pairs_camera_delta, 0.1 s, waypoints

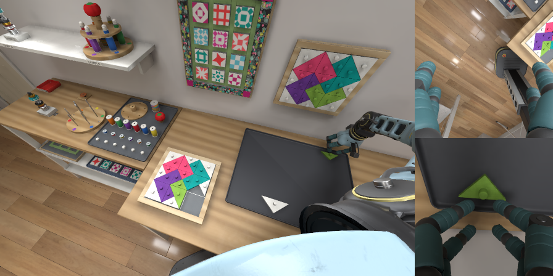R 583 43 765, 5 43 90, -97 -19 15, 21, tips 19 -19 131, 19 19 131, -19 18 131, -19 -19 131. L -515 -58 211, 0 62 79, 93 -28 22, 112, tips 19 66 131, 19 -66 131, -19 -66 131, -19 66 131. Base. Head -21 52. Camera 684, 0 -61 -79

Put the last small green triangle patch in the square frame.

R: position x=-1 y=+0 z=+0 rotation rx=+0.0 ry=-0.1 rz=+0.0 grip=+1 thumb thumb_x=+0 thumb_y=-1 thumb_z=+0 index index_x=+0 index_y=+1 index_z=+0 middle middle_x=+0 middle_y=-1 middle_z=-1 ring ring_x=+0 ring_y=+1 ring_z=-1 | L: position x=-1 y=+0 z=+0 rotation rx=+0.1 ry=+0.0 rz=+0.0 | base forward=+0 left=+0 turn_left=+0.0 | head pan=+0.5 tilt=-0.3
